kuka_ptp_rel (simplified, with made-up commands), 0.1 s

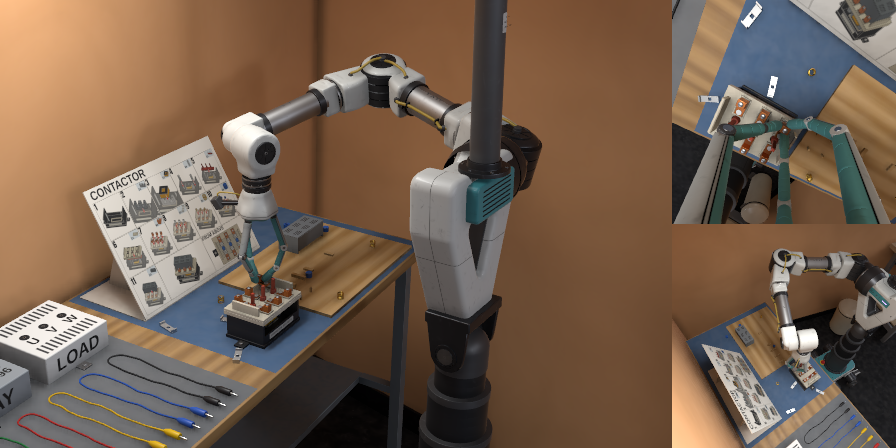R joints 103 22 -106 96 -82 77 -24, 482 20 917, 0 0 -100, 10 -99 1, 9, tips 0 -9 199, 10 6 199, -10 7 200. Torso joints 336. Base. Camera -694 1411 1886, 52 -74 -42, -81 -58 2

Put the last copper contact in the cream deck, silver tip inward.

GRIP(0.0)
